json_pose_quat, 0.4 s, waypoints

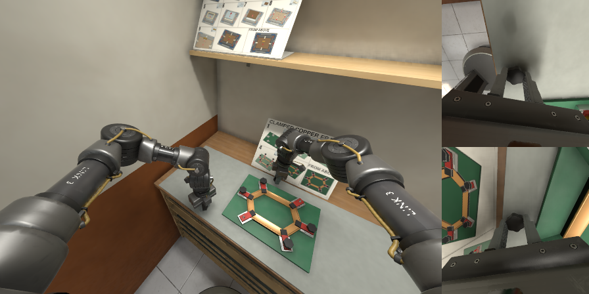R 661 -245 31, 0 0 -100, -99 13 0, 30. L 469 120 32, 0 0 -100, 70 -72 0, 30. Base. Camera 135 9 689, 76 8 -65, 10 -99 0
{"right": {"position": [0.661, -0.245, 0.031], "rotation": [0.001, 0.658, -0.753, 0.001], "gripper": 0.030}, "left": {"position": [0.469, 0.120, 0.032], "rotation": [0.000, 0.927, 0.375, -0.001], "gripper": 0.030}, "base": [0.000, 0.000, 0.000]}

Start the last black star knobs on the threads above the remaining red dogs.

{"right": {"position": [0.661, -0.245, 0.039], "gripper": 0.025}, "left": {"position": [0.469, 0.120, 0.039], "gripper": 0.025}}
